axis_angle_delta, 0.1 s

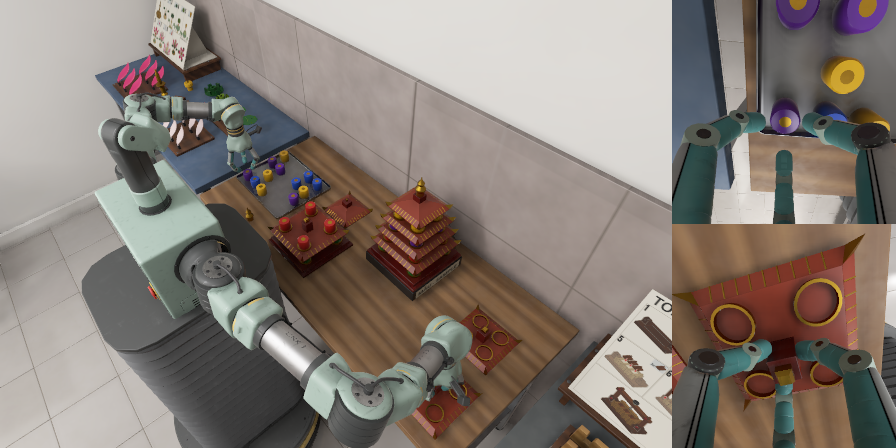R 352 -557 42, -1 0 -100, -70 71 1, 26, tips 0 -22 146, 17 10 145, -18 10 146. L 429 472 71, 0 0 -100, 56 -83 0, 41, tips 0 29 146, 25 -14 146, -25 -14 146. Base. Camera -65 -787 1118, 39 56 -73, 78 -63 -6

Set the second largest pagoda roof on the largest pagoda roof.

right position: 0.3 2.4 2.5; gripper: 1.1; thumb: 0.0 1.0 -0.4; index: -0.8 -0.6 -0.4; middle: 1.0 -1.0 -0.6
left position: 0.0 0.0 0.0; gripper: 4.1; thumb: 0.0 0.0 0.0; index: 0.0 0.0 0.0; middle: 0.1 0.0 0.0
base: 0.0 0.0 0.0
